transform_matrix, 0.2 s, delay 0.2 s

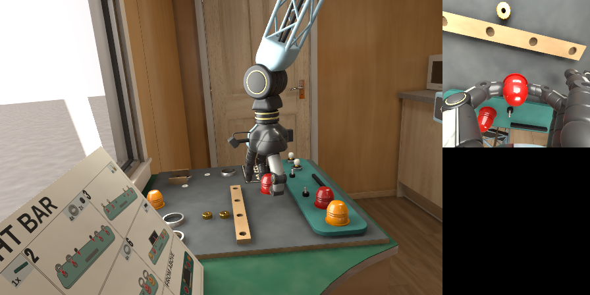R 619 90 58, 1 0 -100, 39 -92 0, 38, tips 0 -33 158, 30 103 173, 0 28 160, -30 105 172. Base. Camera 550 847 381, 24 -94 -26, -97 -22 -9
matrix: 0.922 0.386 0.008 0.619 0.386 -0.922 0.003 0.090 0.009 0.000 -1.000 0.058; gripper: 0.038; thumb: 0.000 -0.033 0.158; index: 0.030 0.103 0.173; middle: 0.000 0.028 0.160; ring: -0.030 0.105 0.172
base: 0.000 0.000 0.000

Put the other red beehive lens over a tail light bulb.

matrix: 0.679 0.734 0.007 0.597 0.734 -0.679 0.001 0.013 0.006 0.004 -1.000 0.089; gripper: 0.023; thumb: 0.000 -0.026 0.155; index: 0.030 0.097 0.176; middle: 0.000 0.016 0.156; ring: -0.030 0.107 0.170
